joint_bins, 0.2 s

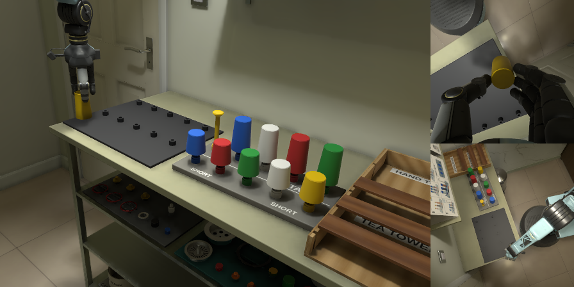R joints -24 34 2 120 1 23 -41, 569 254 103, 2 5 -100, 42 91 5, 43, tips 0 -33 176, 30 31 178, 0 32 178, -30 30 178. Torso joints 609. Camera -3 -940 540, 65 61 -44, 70 -71 6

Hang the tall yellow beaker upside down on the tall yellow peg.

128 128 128 128 128 128 128 43 128 135 126 128 124 126 128 124 127 128 124 127 128
